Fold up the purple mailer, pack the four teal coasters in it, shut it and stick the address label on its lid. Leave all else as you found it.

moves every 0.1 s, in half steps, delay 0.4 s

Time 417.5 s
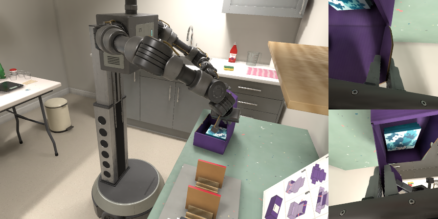C527 R578618461539570559412511546007e492538416 L597618507563548439571497570012e565588618

L495500491497460501500
L498500490497464501500
L498500490497468501500
L499500493497472501500
L499498493497476501500
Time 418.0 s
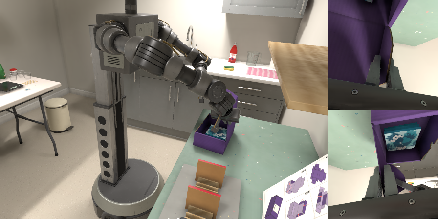C527 R578618461539570559412511546007e492538416 L595619505581548467537501593012e565585598

L499498493500480500500
L500498496500486500500
hold
L495496502500506500500
L485492508503524499500
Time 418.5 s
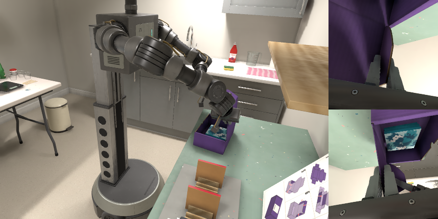C527 R578618461540570559412511546006e492538416 L595619503586549487513504599012e562583585

L478486518505542498506
L472478531506556496500
L471476537506562496510
L478476540504558497500e487548641
L486476542504556497506e462566637
